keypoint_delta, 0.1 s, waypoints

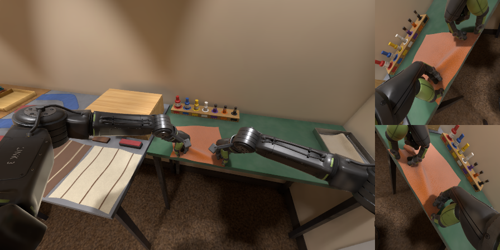R 150 551 385, 4 99 -12, -24 13 96, 18, tips 15 30 124, 24 63 125, 6 64 125, -10 40 66, -22 39 59. L -29 551 423, -9 99 -11, -63 -14 -77, 19, tips 15 -30 124, 24 -64 125, 6 -63 125, -10 -40 66, -22 -39 60. Base. Head 10 42. Camera 568, 0 67 74, 100 0 0

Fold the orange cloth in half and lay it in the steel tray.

R530500485499500504501500496t500499500i500498500m500501500r500500499l501500499 L530505486497499495503501501t500500500i501492502m500500500r500500500l500500500 B499500500 E501500
